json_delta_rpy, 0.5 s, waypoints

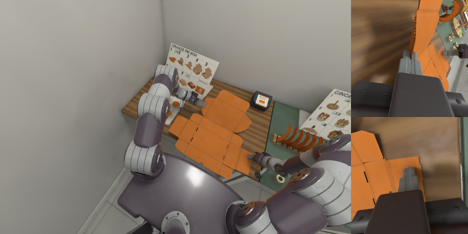R 433 -245 19, 33 38 -86, 1 -92 -39, 0. L 569 146 135, 34 -81 -48, -61 -58 54, 2. Base. Camera 3 36 840, 46 27 -84, 50 -87 0

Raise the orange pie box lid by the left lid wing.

{"right": {"position": {"x": -0.7, "y": 0.7, "z": -3.8}, "rotation": {"roll": 0.0, "pitch": 0.2, "yaw": 0.0}}, "left": {"position": {"x": -43.7, "y": 3.5, "z": 12.5}, "rotation": {"roll": -3.0, "pitch": -18.9, "yaw": -8.9}, "grip": 0.00}, "base": {"forward": 0.1, "left": 0.2, "turn_left": 0.0}}
